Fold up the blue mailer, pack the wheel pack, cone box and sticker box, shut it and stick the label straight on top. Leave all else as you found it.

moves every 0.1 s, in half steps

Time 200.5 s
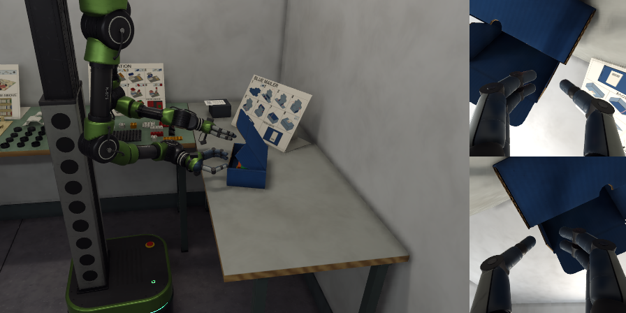C528 R498678577600494503495471596036t500473645i512526646m488526647e394642530 L506675631592517464528537589036t500527646i512475646m488474647e368643657

L499498498
hold
hold
hold
R497474465503514497500t500496500i500505500m500505500 L488480470522516500500t500495500i500503501m500505500
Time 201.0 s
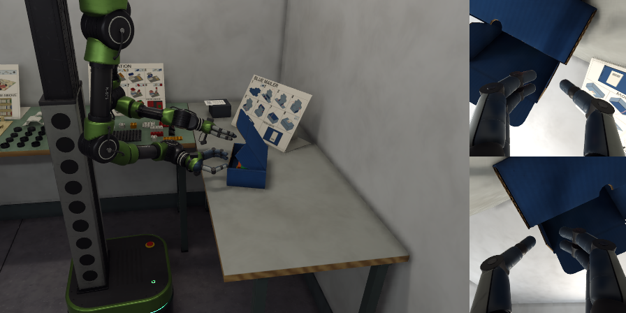C528 R499679577600494503495471596036t500473645i512526646m488526647e394642530 L506675631592517464528537589036t500527646i512475646m488474647e368643657

R498446430507528495500t500487500i500513500m500513500 L479460444546530501500t500489500i500510501m500511500
R502424404509542496500t500480500i500521500m500521500 L472434431566540499500t500493498i500504499m500505499
R508414402513546501500t500475500i500525500m500525500 L469418444573540494500t500497500i500503500m500503500
R522408409519548510500t500480500i500520500m500520500 L468402463576536491500t500497499i500503499m500502499
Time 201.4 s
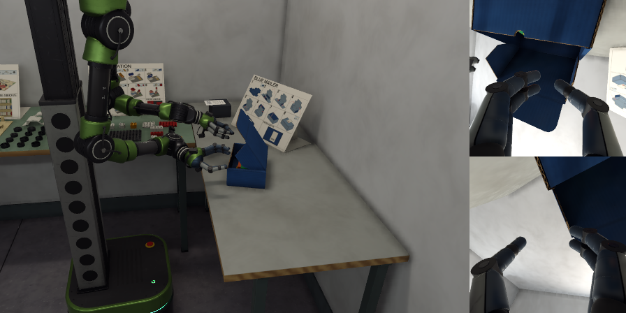C528 R499668563598493483513466593074t500454646i512545647m488545647e390641529 L502666621584531455545508589021t500519645i512480646m488481646e366643659

R534404417525546520500 L471392481576532486500t500489496i500510497m500509497
R551402434536536537500 L474384493578526484500t500498500i500503500m500503500
R563406453544520551500 L479384502579522481500t500497499i500503499m500503499
R571418478545494559500 L485388500581520481500t500491497i500507498m500507498
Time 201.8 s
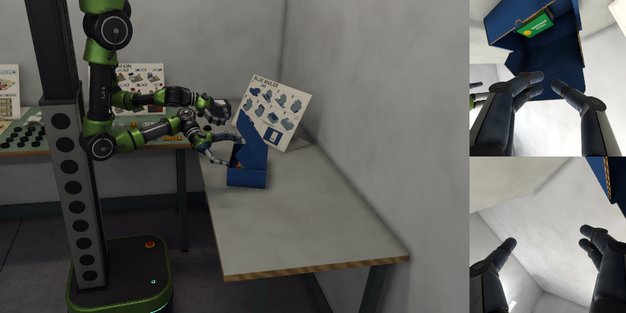C528 R507653551591517463541456580098t500442646i512556647m488556647e392642537 L498648619579545459558466574011t500514644i512486646m488486645e364643661

R570436498542470561500 L495398493581518481500t500500501i500501500m500500501
R567456516533450556500 L506418476579518483500t500495499i500504499m500504499
R561472527525436552500 L518438458581518487500t500507503i500496502m500496502
R555484534516428545500 L529466432580520489500t500506502i500496502
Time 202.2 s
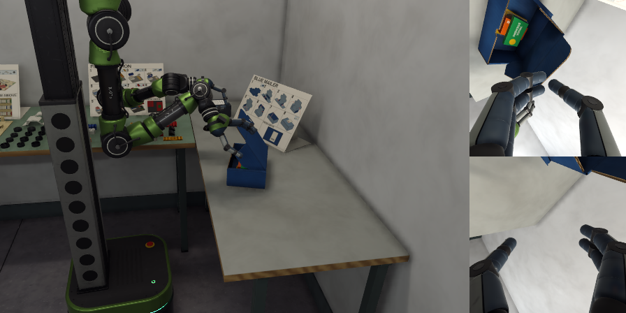C528 R519645553584554491539453579098t500442646i512557647m488557647e406644547 L498633616580554474559432542004t500510643i512489645m488489645e370643659

R550492538511422539500 L540490411577522493500
R544500540507418534500 L544516396570524498500
R541506544504416531500 L542528397561522501500
R538510545502416527500 L528526426539514501500
